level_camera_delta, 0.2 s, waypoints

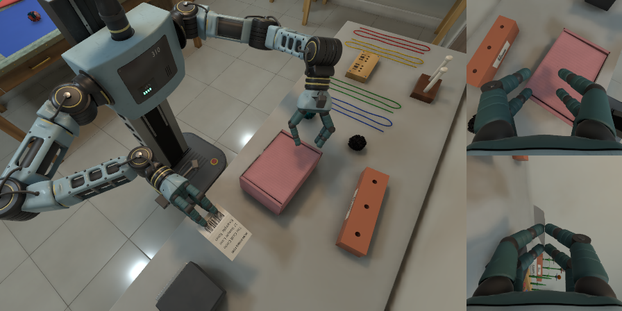R -100 533 153, 77 12 -63, 10 -99 -7, 0, tips 19 -7 131, 19 8 131, -19 7 131, -19 -7 130. L 167 536 358, -10 77 -63, -99 0 15, 40, tips 18 28 131, 19 -28 131, -19 -28 131, -19 28 131. Base. Camera 688, -6 86 51, 100 7 0

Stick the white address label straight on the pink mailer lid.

R578495592496499496500t500502499i500498499m500498499r500502499 L499501500501500499501t500500500i500502501m500501499r500500500 B500500500
